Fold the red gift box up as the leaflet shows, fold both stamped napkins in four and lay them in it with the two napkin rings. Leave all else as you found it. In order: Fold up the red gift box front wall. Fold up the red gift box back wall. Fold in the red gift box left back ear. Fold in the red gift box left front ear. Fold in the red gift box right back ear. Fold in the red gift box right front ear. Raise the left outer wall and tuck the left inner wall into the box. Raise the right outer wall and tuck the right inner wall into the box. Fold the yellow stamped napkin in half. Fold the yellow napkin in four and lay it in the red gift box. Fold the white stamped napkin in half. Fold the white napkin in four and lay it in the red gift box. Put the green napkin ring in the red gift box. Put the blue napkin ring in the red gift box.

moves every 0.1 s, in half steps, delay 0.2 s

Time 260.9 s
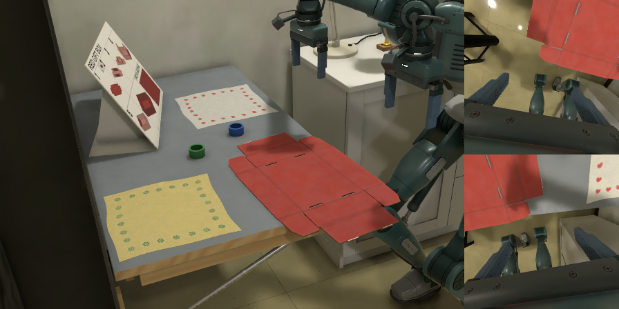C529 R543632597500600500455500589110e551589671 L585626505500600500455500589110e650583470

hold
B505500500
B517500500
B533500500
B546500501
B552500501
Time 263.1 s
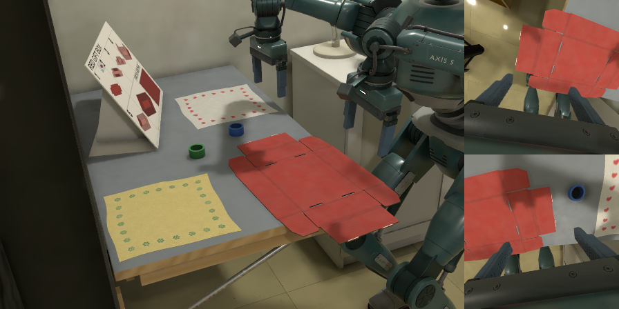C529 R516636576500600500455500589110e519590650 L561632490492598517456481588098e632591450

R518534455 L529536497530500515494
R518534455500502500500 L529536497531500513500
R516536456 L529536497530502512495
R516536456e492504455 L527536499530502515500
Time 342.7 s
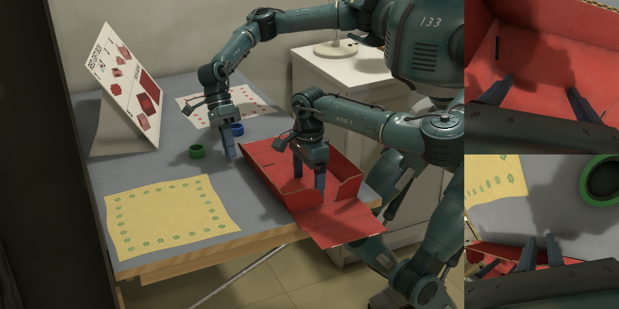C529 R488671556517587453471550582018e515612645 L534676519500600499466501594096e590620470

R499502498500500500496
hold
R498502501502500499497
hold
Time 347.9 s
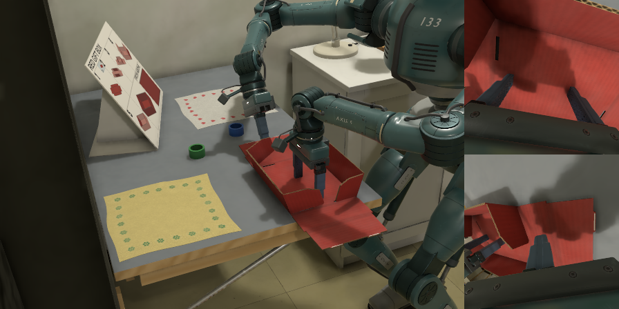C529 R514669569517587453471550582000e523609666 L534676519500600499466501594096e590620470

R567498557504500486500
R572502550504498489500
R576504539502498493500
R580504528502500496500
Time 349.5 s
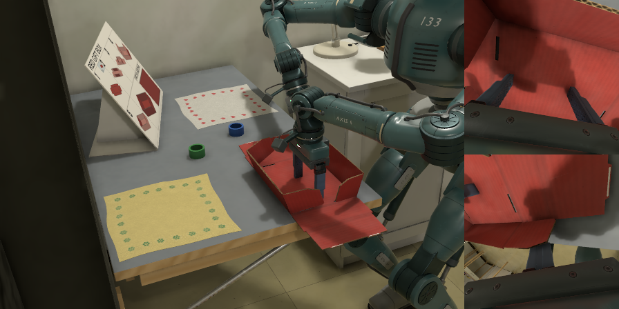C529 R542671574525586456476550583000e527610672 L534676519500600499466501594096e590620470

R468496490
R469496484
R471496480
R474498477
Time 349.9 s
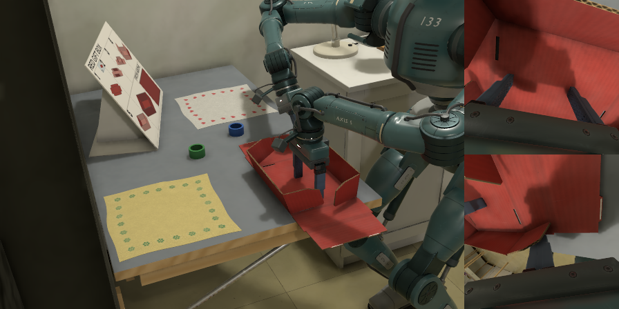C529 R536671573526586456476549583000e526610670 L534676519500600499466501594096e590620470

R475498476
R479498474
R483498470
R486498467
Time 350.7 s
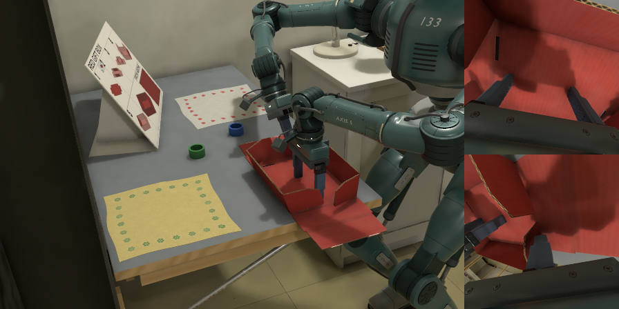C529 R528669560526586456476550583000e519610657 L534676519500600499466501594096e590620470

R506502467
R512502470
R516500472
R520500474
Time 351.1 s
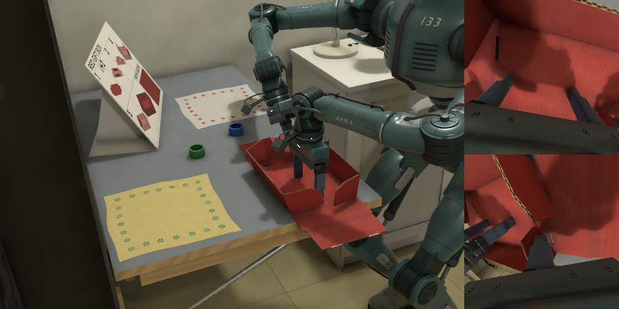C529 R530669553526586456476550583000e517611651 L534676519500600499466501594096e590620470

R518502478
R516502485
R511502491
hold
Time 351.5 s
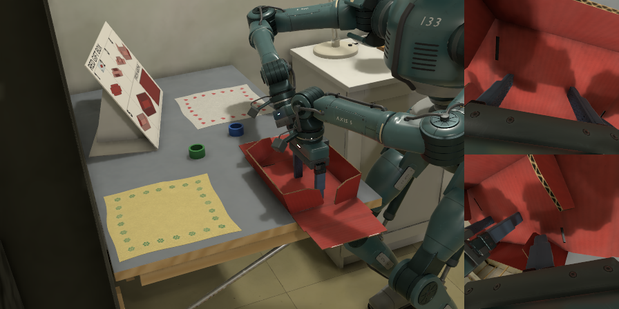C529 R534669549526586456476550583000e516611646 L534676519500600499466501594096e590620470

hold
hold
R495500504
R489502509
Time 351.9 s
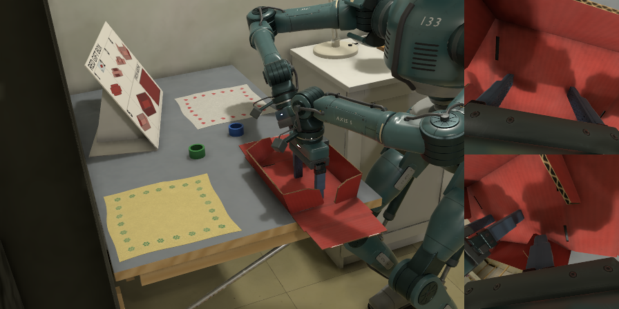C529 R535669548525586456476550583000e515611646 L534676519500600499466501594096e590620470

R481502515
R476502522
R477500529
R482500535
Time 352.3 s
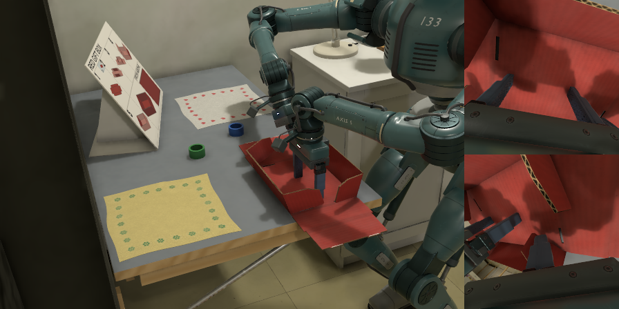C529 R532669551525586456476550583000e516611648 L534676519500600499466501594096e590620470

R486500537
R489500537
R488494536 L500508500
R485486533 L500500500503500500494
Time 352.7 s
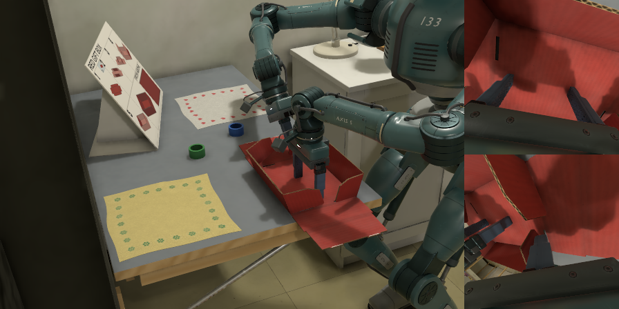C529 R528669559526586456476550583000e519611657 L534676519500600499466501594096e590620470

R481476528 L500484500
R481470521501500502510 L500466500503500500484
R485466510505500506508e498472501 L502450496
R490464500509498511512e492468491 L502440493500500500483
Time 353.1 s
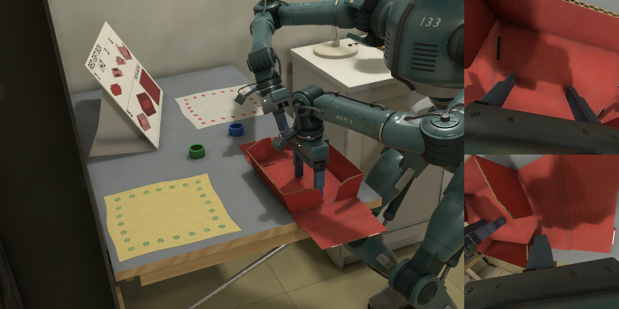C529 R525664566525586456476550583000e522609663 L534672520500600500466500594081e590619470

R493460495509498514500e491474486 L504432492
R494458492509500514506 L504428489501500502481
R496462488510500512500 L506436479504500502500
R497468484512498511507 L512448467510500502485
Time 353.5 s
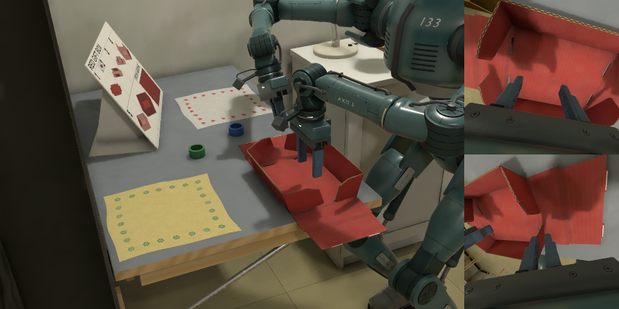C529 R523656565517591462471542586017e520603660 L535658518499600501466499594056e591612468

R500480474516498510500 L518470449521502506500
R504490466520500509506 L521488434528502509488e581506445
R505496462522500508500 L525496426530500512500
R505498462522500508507 L525496426530498512488
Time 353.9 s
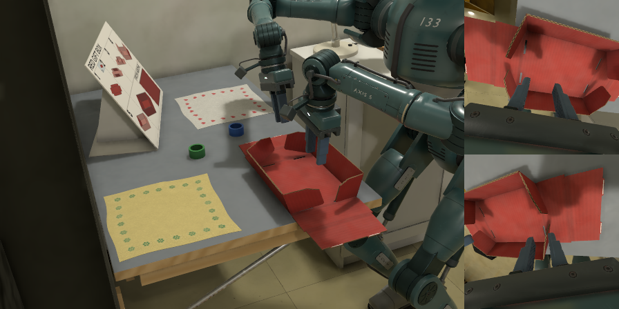C529 R523651560510596473467529590030e516598649 L539651507495599514467485593032e602611459

R505498462522500508500 L526496425532500510500
R506498459520500509506 L526496425532500510489
R506500459520500509500 L525498429530500512500
R507506461520500509500 L523506433529500510500
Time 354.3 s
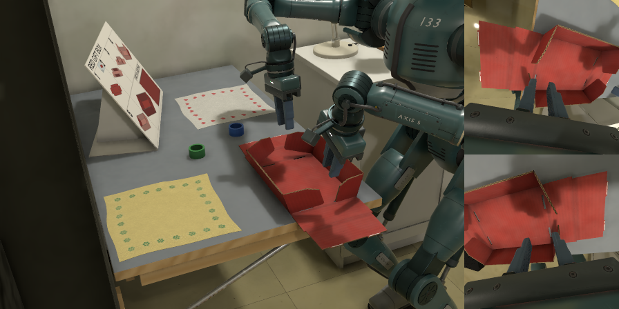C529 R524650551505599489466512593043e513593632 L544650491486592537469461587011e622615451

R506528467515500506500 L521522437530500509500
R506550472507500502500 L519536444532500510497
R506564482503500500500 L517542448530500512500
R504566489500500500503 L517544451530500512495
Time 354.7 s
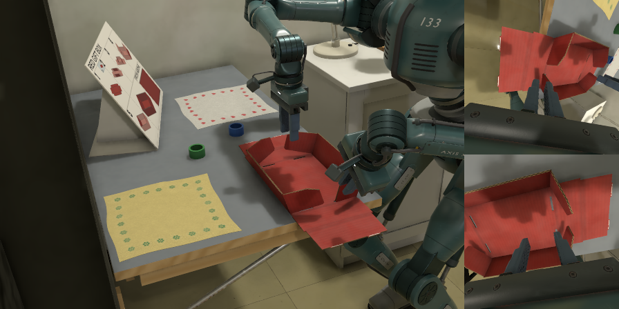C529 R525656544500600500466500594043e514594617 L549654478479580557473439575005e635619449

R502564493 L517544451532500510500
R502556499 L518546452529500510500
R500544500 L513548462525500508500
R500534500 L510552474521500506500e486524509
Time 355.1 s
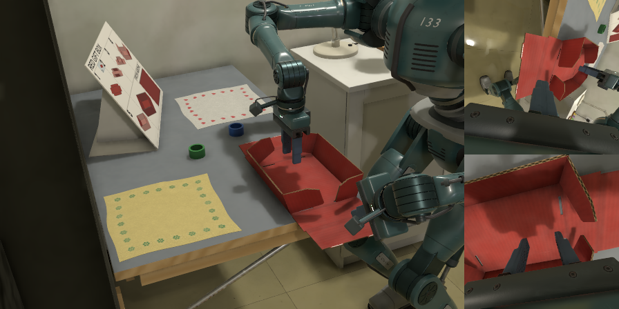C529 R526669542500600500466500594046e514601614 L553663467473562573479422559000e639625450

R500526500 L504558489514500504500
R500522500 L500562497508500504500
R500518500 L498560507505500503500
R500516500 L496552511504500502500
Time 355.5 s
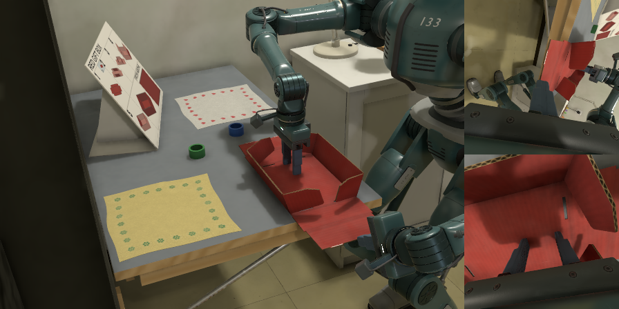C529 R526675542500600500466500594046e514604614 L554675463471552580483415549000e636631453

R500518500 L492540519503500500500
R501520502 L489532527
L485520533
L487514531
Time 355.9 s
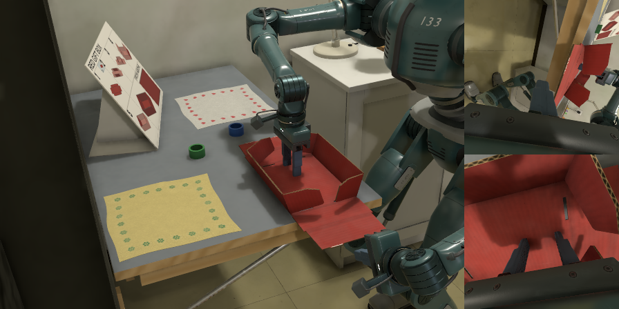C529 R526675542500600500466500594046e514604614 L553684468470550582484413547000e633636455

L492508525
L493504516
hold
hold
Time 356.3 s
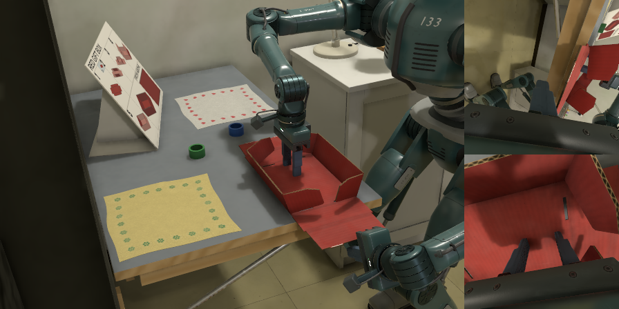C529 R526675542500600500466500594046e514604614 L551686473470550581484413547000e634637456

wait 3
L499502498
hold
hold
L497496497
L499490496
L501482492
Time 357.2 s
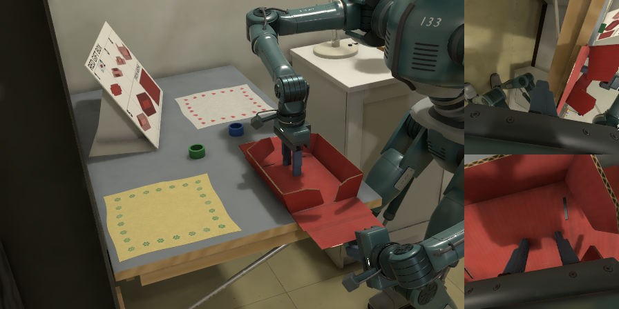C529 R526675542500600500466500594046e514604614 L551686473470550581484413547000e633637456

L502474490
L501468492e507480489
Re500502497 L499466498
L498466501
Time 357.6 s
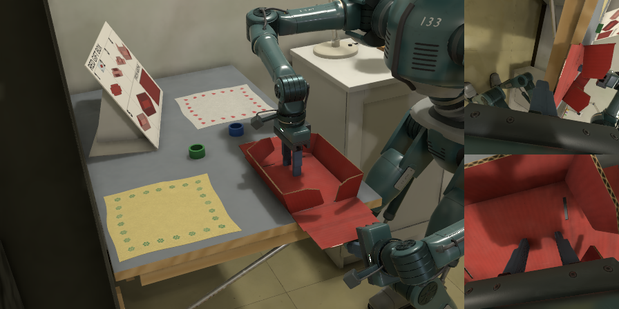C529 R526675542500600500466500594046e514604614 L551681472470550581484413547000e635634454

L497464505
L495466509
L494468515
L491472520
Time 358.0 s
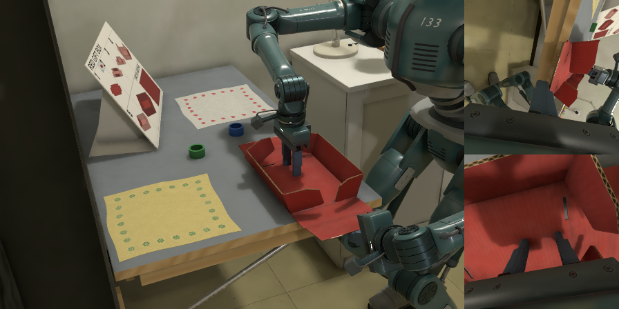C529 R526675542500600500466500594046e514603614 L551674472470550581483413547000e637631453

L489476524
L489480527
L488484530
L488490533
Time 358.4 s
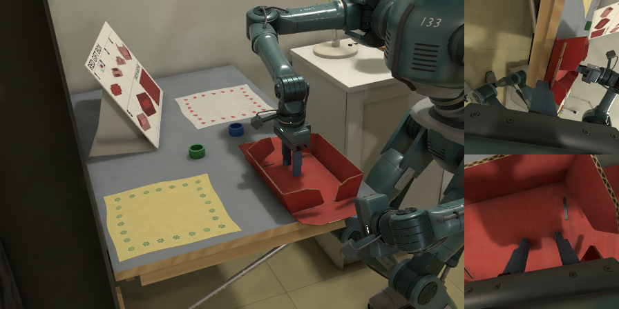C529 R526675542500600500466500594046e514603614 L550667477470550581483413547000e637630452

L486498537
L486504537
L486506537
L485508535
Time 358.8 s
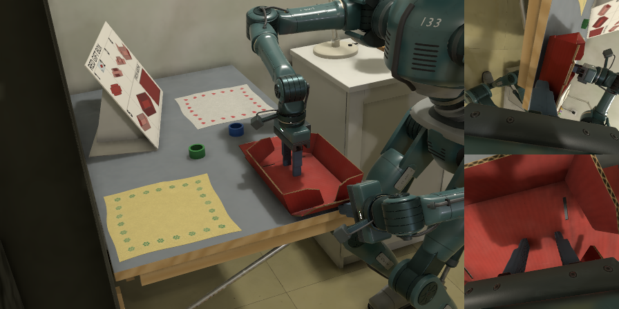C529 R526675542500600500466500594046e514603614 L547665484470550581483413547000e637630453

L485508535e490502503
L485506535
L485498535
L488496536
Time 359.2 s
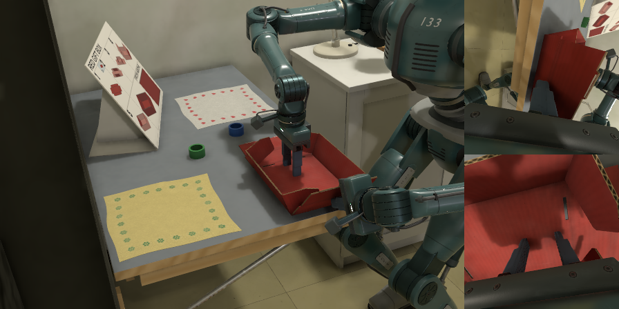C529 R526675542500600500466500594046e514603614 L544666491470550581484413547000e635631453

L488496533
L492498525
L494500515
L496502508
